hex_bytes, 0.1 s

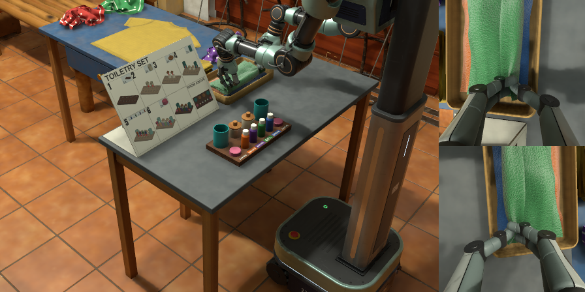R 182 1054 1967, -30 95 -12, -73 -14 67, 0, tips 0 -4 142, 12 0 142, -12 11 145. L 47 1058 1824, 9 95 31, 73 15 -67, 0, tips 0 6 143, 12 1 143, -12 -8 146. Base. Camera 1117, 0 60 80, 100 -1 0

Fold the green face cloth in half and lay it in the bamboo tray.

7F87EA802800800800FFF8008008008008008008008008007FB8197FB800800800FFF800800800800800800800800800800800800
